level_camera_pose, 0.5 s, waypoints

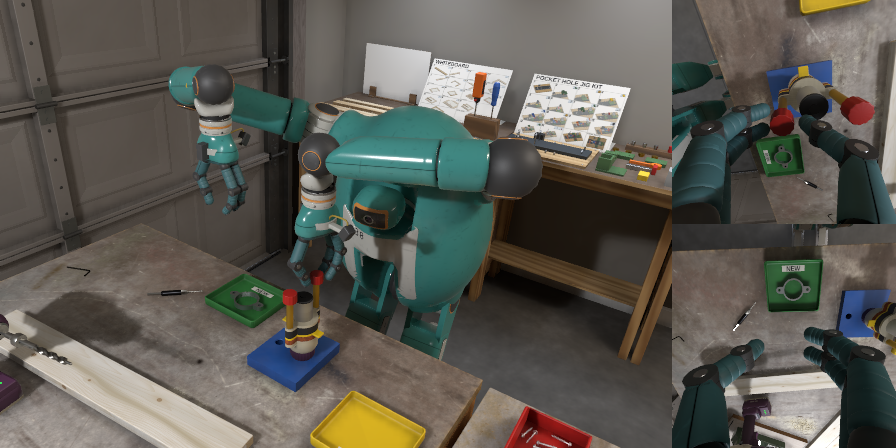R -215 458 977, -1 100 0, 83 1 -56, 41, tips 0 -30 145, 12 29 146, -12 29 146. L -13 533 836, 0 100 1, -74 0 -68, 30, tips 0 24 145, 12 -22 147, -12 -23 146. Base. Camera 721, 2 45 89, 100 -4 0
R446615494499600500583501444041t500500500i500500500m500500500 L497633459500600501426500432030t500500500i500500500m500500500 B500500500

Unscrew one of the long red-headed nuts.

R446615494499600500583501444042 L497633460500600500410500543030
